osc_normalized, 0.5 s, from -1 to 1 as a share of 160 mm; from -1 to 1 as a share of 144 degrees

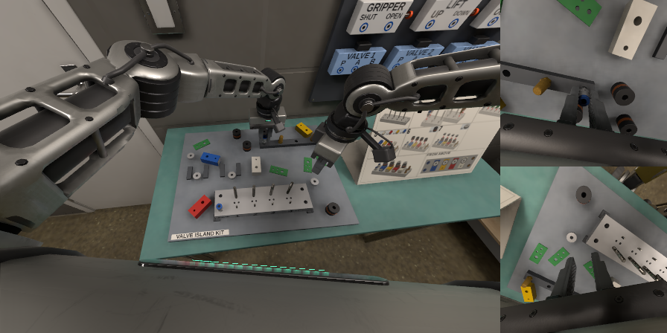R 361 -162 965, -1 0 -100, -82 58 0, 26. L 527 -20 873, 0 0 -100, -16 99 0, 16. Base. Head 4 57. Camera 110 5 1330, 54 4 -84, 7 -100 0

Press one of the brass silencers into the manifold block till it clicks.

[0.000, 0.000, 0.000, 0.000, 0.000, 0.000, 0.54, -0.189, 0.108, 0.186, 0.000, -0.001, 0.027, 1.00, 0.000, 0.000, 0.000, 0.000, 0.000]
